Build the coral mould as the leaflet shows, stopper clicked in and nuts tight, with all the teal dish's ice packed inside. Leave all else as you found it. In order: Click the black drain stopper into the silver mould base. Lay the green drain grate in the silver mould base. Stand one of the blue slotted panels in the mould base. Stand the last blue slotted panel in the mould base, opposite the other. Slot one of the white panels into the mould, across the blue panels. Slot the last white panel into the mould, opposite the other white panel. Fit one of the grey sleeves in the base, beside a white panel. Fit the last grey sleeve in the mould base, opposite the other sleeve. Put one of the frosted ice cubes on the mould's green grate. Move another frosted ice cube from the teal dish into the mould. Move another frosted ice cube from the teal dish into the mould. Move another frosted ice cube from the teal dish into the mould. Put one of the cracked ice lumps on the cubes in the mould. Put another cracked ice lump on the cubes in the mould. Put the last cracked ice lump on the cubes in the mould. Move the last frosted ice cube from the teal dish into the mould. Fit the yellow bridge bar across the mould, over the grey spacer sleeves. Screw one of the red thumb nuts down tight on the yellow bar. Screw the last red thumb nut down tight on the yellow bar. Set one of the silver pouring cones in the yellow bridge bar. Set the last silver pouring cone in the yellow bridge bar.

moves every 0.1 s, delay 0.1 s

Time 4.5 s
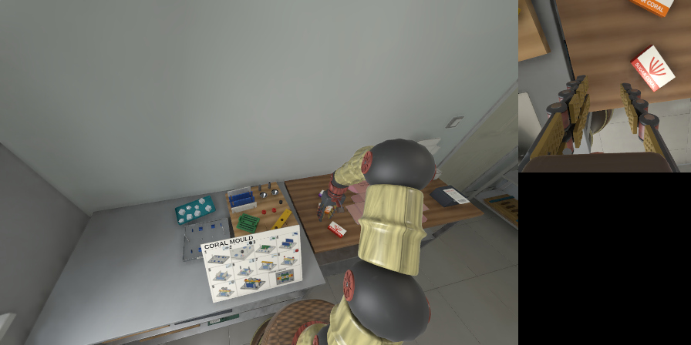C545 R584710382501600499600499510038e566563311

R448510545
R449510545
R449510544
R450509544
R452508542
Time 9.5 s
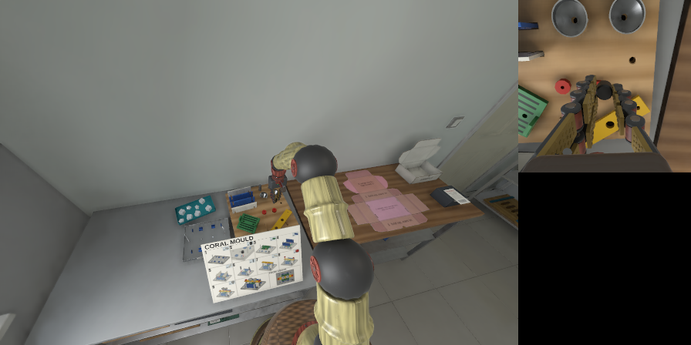C545 R522717412501600500594499534019e534580331

R451499455499473501500
R451500455499473501500
R451501455499472501500
R451503455499472501500
R451506456500473501500
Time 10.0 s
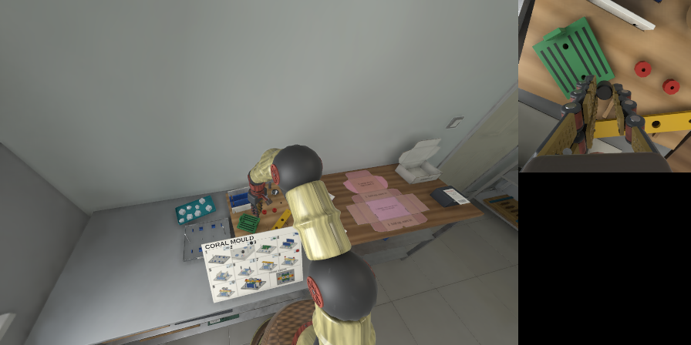C545 R496717389501600500566499576019e521572320

R451509455500473501500
R451511456499473501500
R454513459499474501500
R461516464499478501500
R468515471500482501500
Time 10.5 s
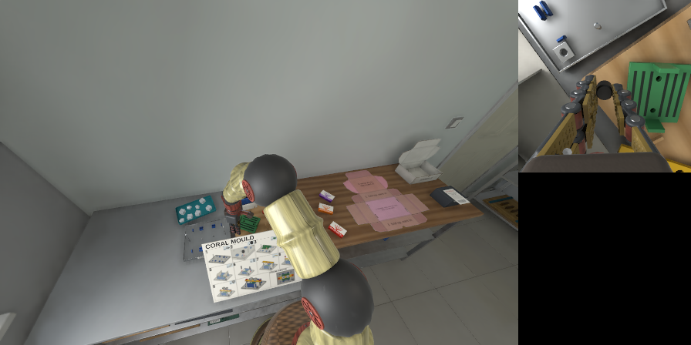C544 R469723366501600500521500598019e506572310

R477512479500487501500
R485510486500492501500
R493507492499496501500
R497505496499498500500
R500502498500499500500
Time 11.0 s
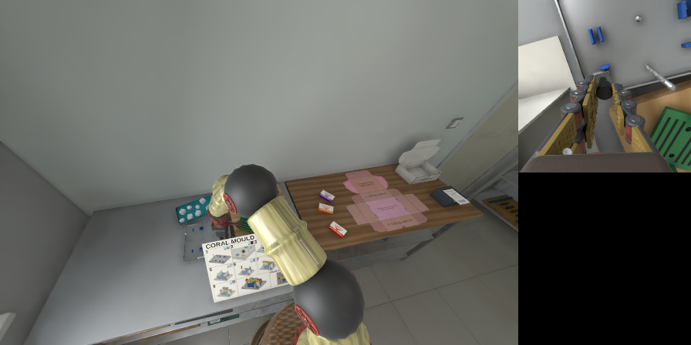C544 R458730356500600500499500600019e498575308

hold
R501498499
hold
hold
hold
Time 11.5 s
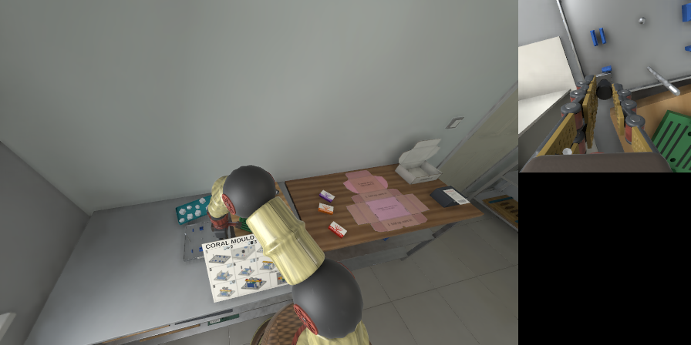C544 R457731356501600500499500600019e497576308

hold
R500500499
R500502498
R500503498
R500503499
R501503499
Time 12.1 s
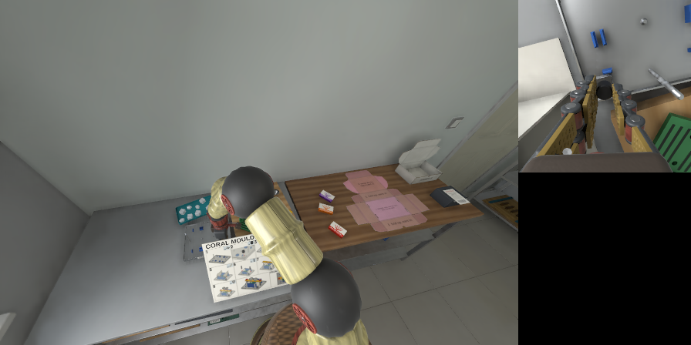C544 R457733356501600500499500600019e496577308

R501503499
R501503499
R501503499
hold
hold
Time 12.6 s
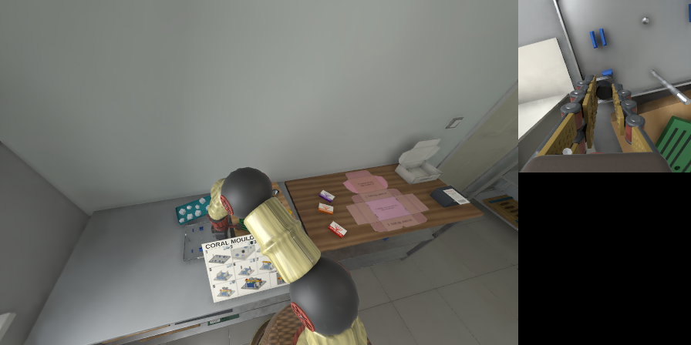C544 R457735356501600500499500600019e495579310

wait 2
R501502499
R501505499
R501508498
R501510498
R501513498500500500500
